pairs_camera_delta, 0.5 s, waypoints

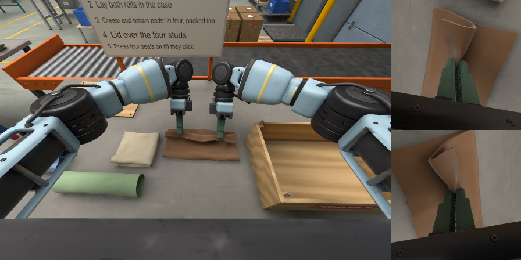R 92 16 519, -3 94 33, -1 33 -95, 4. L -59 2 530, -3 94 33, 1 -33 94, 4. Base. Head 0 53. Camera 480, 0 -60 -80

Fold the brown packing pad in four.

R: position x=+0 y=+8 z=+23 rotation rx=-2.2 ry=+0.1 rz=+0.0 grip=-1 | L: position x=+0 y=+9 z=+23 rotation rx=-2.0 ry=-0.3 rz=+0.2 grip=-1 | base forward=+0 left=+0 turn_left=+0.0
